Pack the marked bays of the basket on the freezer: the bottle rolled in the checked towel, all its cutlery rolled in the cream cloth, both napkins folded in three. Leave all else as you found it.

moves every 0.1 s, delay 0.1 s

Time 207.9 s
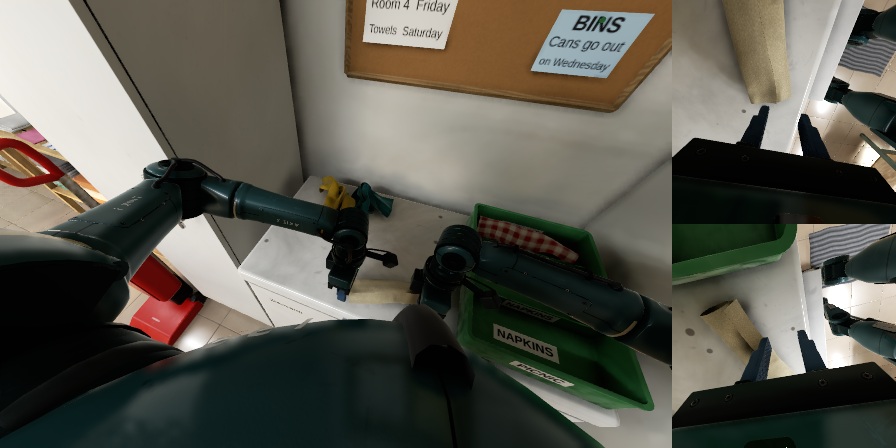C549 R546632301496599491468490406038e610571263 L504633317498600495465495406041e431563325

R503496516504490498500 L491492508502494499500
R503496515505490499497 L492492508502494500500
R503496515505490499500 L491493508502494500500
R503496514504491498500 L492493507502495499500
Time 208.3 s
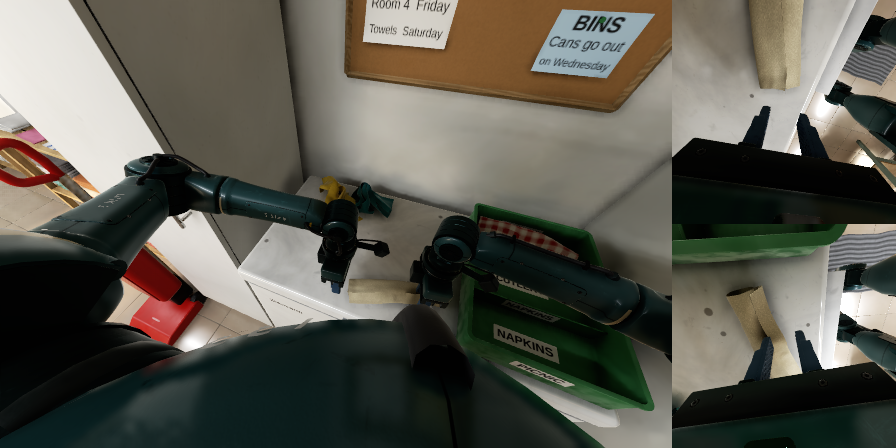C549 R547631307499600497482497402032e609569265 L500630320499600498474498404038e427561325

R502498509503495499500 L495495505501497499500
R501499504 L498498502500499500497
R501500501500500500500 L500500500
R500500500
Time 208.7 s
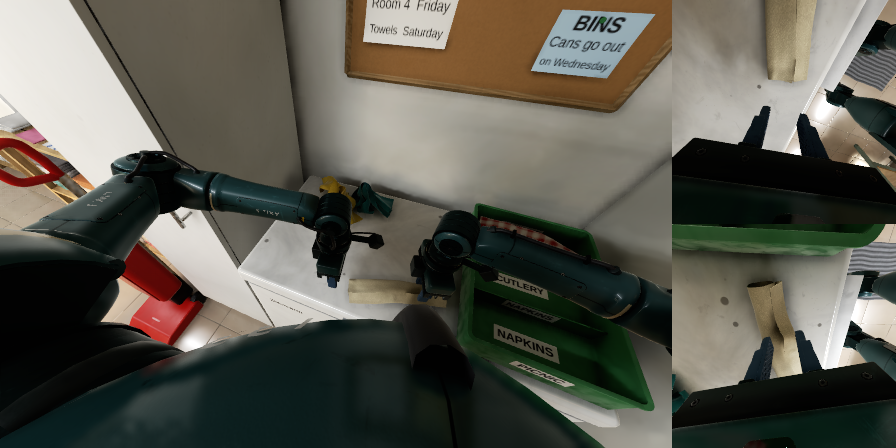C549 R548630311500600500488500401032e609568266 L498628321500600499477499403035e425560325

hold
hold
R497505499496500501503
R495510498492500501504
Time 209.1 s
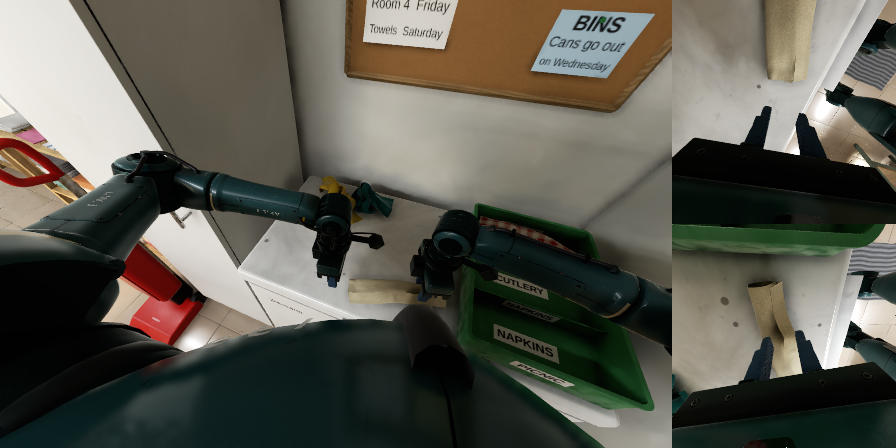C549 R548630310500600500488500401032e608569266 L498628321500600499477499403035e425560325

R495512498490500501500
R497512499490500501500
R499513499491500502500
R500512499492500502491
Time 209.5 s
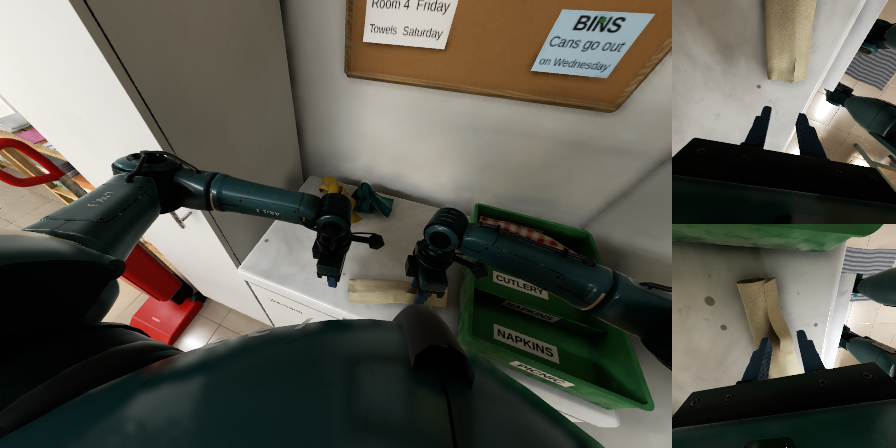C549 R546635310499599486488486402036e604571269 L498628321500600499477499403035e425560325

R500509498495500501500
R500504497498500500486e500498502
R499502495
R499500496500500500492
